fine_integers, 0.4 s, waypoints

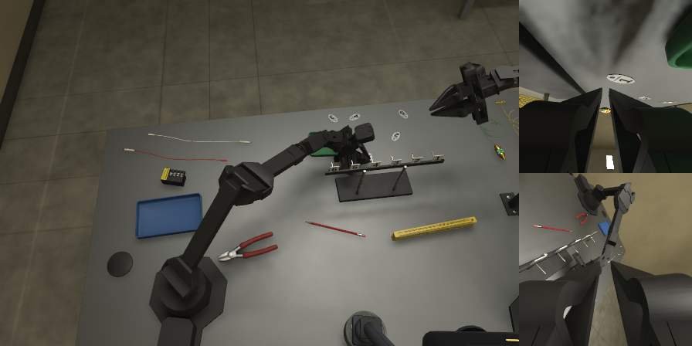R 483 -128 311, -23 89 -40, 36 46 81, 12. L 506 -20 29, 10 -76 -64, 99 13 0, 8. Camera -143 178 1094, 47 11 -87, 11 -99 -7
48282,-12788,31146,-2631,-23264,-14256,1241,50596,-1972,2873,15730,17956,-7309,800

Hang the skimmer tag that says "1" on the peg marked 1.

48283,-12775,31151,-2639,-23261,-14241,1253,50599,-1617,1941,19077,15186,-9233,784
